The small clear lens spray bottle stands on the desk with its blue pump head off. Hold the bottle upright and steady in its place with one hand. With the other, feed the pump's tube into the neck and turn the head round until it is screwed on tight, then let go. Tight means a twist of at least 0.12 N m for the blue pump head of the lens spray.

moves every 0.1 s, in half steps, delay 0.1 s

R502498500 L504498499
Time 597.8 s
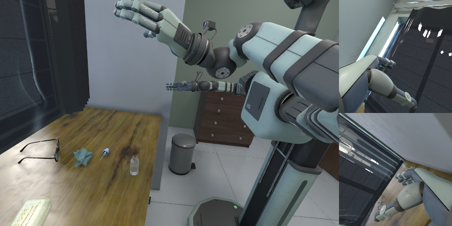C523 R512545470436488424425531559081t513490603i518589604m503590605r489590602e628550516 L482488340408496540534542584081t513510603i518411604m503411605r489410602e560507283

hold
Li501500500r500509501
Lm501500500r500536496
Li502500500m502500500r502554473
Lr502544457
Lr502521462
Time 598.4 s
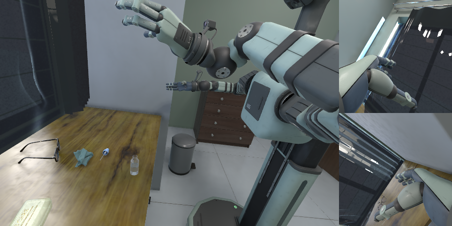C523 R512545470436488424425531559081t513490603i518589604m503590605r489590602e628550516 L483488340408496540534542584081t513510603i519411604m504411605r489446597e560507283

hold
hold
Lr500499496
hold
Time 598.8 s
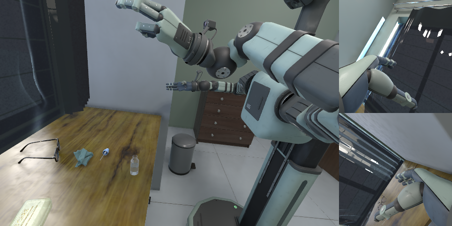C523 R512545470436488424425531559081t513490603i518589604m503590605r489590602e628550516 L482488340408496540534542584081t513511603i520411604m505411605r491467559e560507283

Ri501500500r500491501 Lr500499497
Rm501500500r500464495
Ri502500500m502500500r502446473
Rr502457456
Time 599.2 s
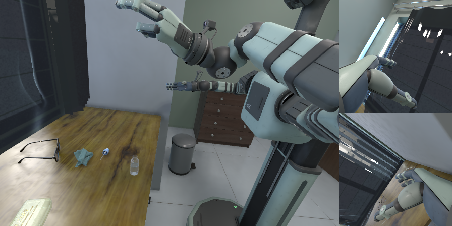C523 R512545470436488424425531559081t513490603i518589604m504590605r489576603e628550516 L482488340408496540534542584081t513511603i520411604m505411605r491466556e560507283

Rr502480460
hold
hold
R501498498i500499501r500500498 L502500501i500501501
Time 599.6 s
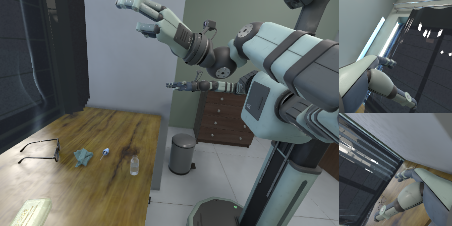C523 R512545470436488424425531559081t513489603i520589604m505590605r491533558e628550516 L482488340408496540534542584081t513511603i520411604m505411605r491466555e560507283

R500492490502500501500t500503501i500494501m500496500 L500504506495500497500t500496501i500506501m500504500
R497486478504498501500t500507501i500490501m500493500 L495510512490502492500t500493501i500510501m500507500
R493480463506496500500t500510501i500489500m500490500 L486520520484504485500t500490501i500511500m500510500e507484502
R489476447509496502500t500511500m500489500 L482530525479506481500t500490500m500511500
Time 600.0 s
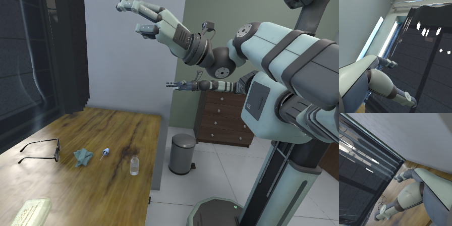C523 R512545469436488424425530559081t513491604i520584606m505587605r491533556e626548517 L482489341408498540535544583081t513508604i520416606m505413605r491466555e560506284

R483478434511494501500t500504500i500502499m500499500 L479536532476506479500t500489500i500506499m500511500
R480484429513494501500t500514500i500496500m500493499r500500498 L478542534474508478500t500489500m500511500
R480496427515494500500t500503500i500497500m500498500r500500499e377344502 L474546537471508476500t500494500i500505500m500505500
R481508424515496502500t500502500m500495500e368378482 L474548537473508476500t500495500i500505500m500505500
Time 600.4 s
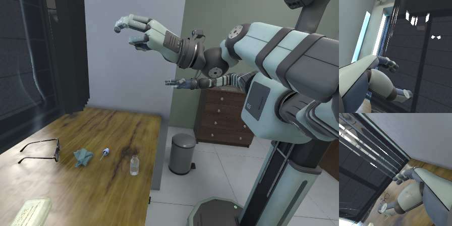C523 R508540455439494421422525558062t513503605i520577605m505578605r491534556e611530522 L477498348412520543547551572054t513494604i520427605m505428605r491466555e559503286

R482518418515494502500r500500501e366428466 L473554542473506476500t500493500
R482526420513494501500t500499500 L474560544471506476500t500501500i500501500m500501500
R481536422513494501500 L472564546469508475500t500498500i500502500m500502500
R481544424513494501500 L470568547471508474500t500501500i500501500m500501500
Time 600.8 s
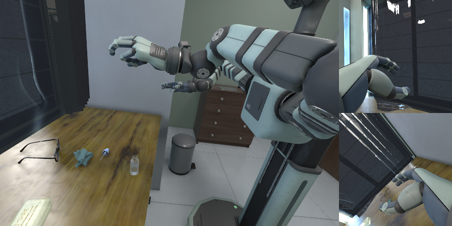C523 R504544438443502418420518557055t513505605i520573605m505574605r491533555e584512516 L471510356420544541559555559043t513488605i520432605m505432605r491466555e552501292

R482548428513494503500 L470570547471508474500
R484552430513494503500 L471574549471508474500
R485556434511494501500 L471578549471508474500m500499500e456508556
R484558436511494501500 L469582549471508474500
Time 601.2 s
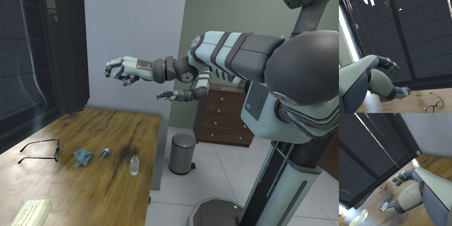C523 R500553424446508416417513555055t513505605i520573605m505573605r491534556e562517504 L465524365431563534571554545043t513489605i520432605m505433605r491466555e545499302

R484562438511496501500 L469586549471508474500
R485564440511496501500 L469590549471508476500
R485564442510496500500 L470592547471506476500
R485564442509496502500 L470594547471506476500
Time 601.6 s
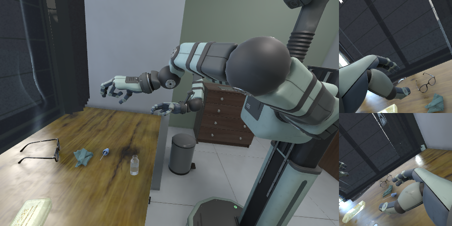C523 R496568409449514415415507552055t513505605i520573605m505573605r491534556e549527491 L458546376448583521585546527044t513489605i520432605m505432605r491466555e536502316

R486566444509496502500 L470596545471508476500e468540584
R484568446508496500500 L471600542474508478500
R483568447508496500500 L472600538474506480500
R484568446509496502500 L474602535474506480500
